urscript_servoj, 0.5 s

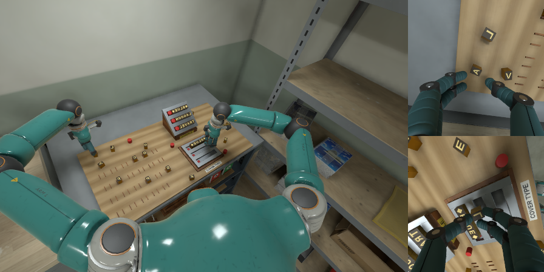R joints 89 55 -69 103 -98 82 66, 504 -124 927, 16 6 -99, -99 -3 -16, 10, tips 0 -14 145, 12 19 147, -12 8 144. L joints 90 77 -83 79 -80 78 -128, 532 409 918, 0 0 -100, -86 -51 0, 32, tips 0 25 145, 12 -24 147, -12 -24 147. Torso joints 463. Base. Camera -64 138 1657, 61 -26 -75, -24 -96 14
servoj([1.5527, 0.9550, -1.2118, 1.8007, -1.7186, 1.4272, 1.1523]) # right
rq_move(235) # right
set_thumb([0.000, -0.014, 0.145]) # right
set_index([0.012, 0.019, 0.147]) # right
set_middle([-0.012, 0.008, 0.144]) # right
servoj([1.5711, 1.3422, -1.4565, 1.3849, -1.3906, 1.3604, -2.2415]) # left
rq_move(190) # left
set_thumb([0.000, 0.025, 0.145]) # left
set_index([0.012, -0.024, 0.147]) # left
set_middle([-0.012, -0.024, 0.147]) # left
set_torso([0.463])
set_base([0.000, 0.000, 0.0000])

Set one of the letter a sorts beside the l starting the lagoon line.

servoj([1.5200, 0.9689, -1.2212, 1.8077, -1.7404, 1.3988, 1.1234]) # right
rq_move(254) # right
set_thumb([0.000, -0.008, 0.142]) # right
set_index([0.012, 0.008, 0.143]) # right
servoj([1.5252, 1.3088, -1.4622, 1.3676, -1.4095, 1.3087, -2.2540]) # left
rq_move(224) # left
set_thumb([0.000, 0.014, 0.145]) # left
set_index([0.012, -0.014, 0.147]) # left
set_middle([-0.012, -0.014, 0.147]) # left
set_base([0.000, 0.000, -0.0003])
